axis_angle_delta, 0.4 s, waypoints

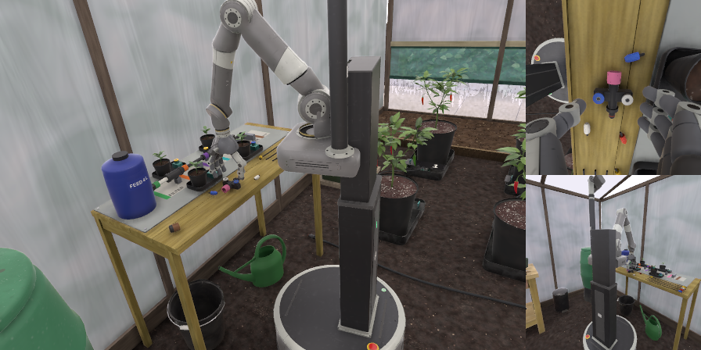R 451 4 64, 0 0 -100, 99 -17 0, 94, tips 0 -59 175, 30 58 178, 0 57 179, -30 58 179. Base. Camera -312 1227 794, 39 -79 -47, -91 -39 -11

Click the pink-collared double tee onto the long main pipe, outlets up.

position: 0.1 0.3 -1.8; gripper: 9.4; thumb: 0.0 0.0 0.0; index: 0.0 0.0 0.0; middle: 0.0 0.0 0.0; ring: 0.0 0.0 0.0
